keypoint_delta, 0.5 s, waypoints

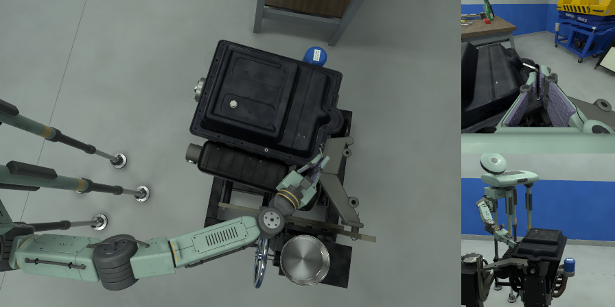R 252 869 126, 65 32 69, 73 0 -69, 4. Camera 1885, 0 99 17, 100 0 0

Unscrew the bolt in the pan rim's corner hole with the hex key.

R464496567583500376555500371
